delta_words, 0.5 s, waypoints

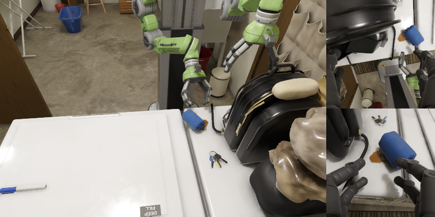R 160 615 647, 15 58 -80, -98 -1 -19, 48, tips 18 -32 147, 18 32 147, -18 32 147, -18 -32 146. L 290 395 583, -1 100 -7, -100 0 9, 126, tips 18 74 147, 18 -74 147, -18 -74 147, -18 74 147. Camera 655, 2 71 70, 100 -2 0

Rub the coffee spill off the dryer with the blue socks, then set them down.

R left 28 up 3 away 2 tipaway 1 ccw 4 open 46t500475500i500526500m500526500r500474500 L right 0
